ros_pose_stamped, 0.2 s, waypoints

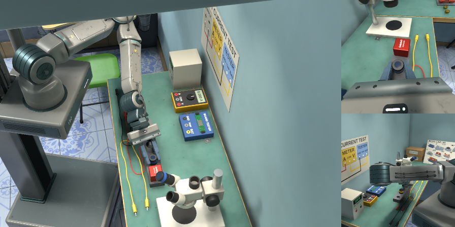R 495 -130 847, 45 -62 -64, -81 -58 0, 31. Camera 686 -938 2056, -10 65 -75, 99 16 1
pose: {position: {x: 0.4948, y: -0.1300, z: 0.8475}, orientation: {x: 0.807, y: -0.413, z: 0.376, w: 0.193}}
gripper: {position: 0.0305}

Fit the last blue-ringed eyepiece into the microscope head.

pose: {position: {x: 0.4950, y: -0.1299, z: 0.8509}, orientation: {x: 0.807, y: -0.413, z: 0.376, w: 0.193}}
gripper: {position: 0.0176}
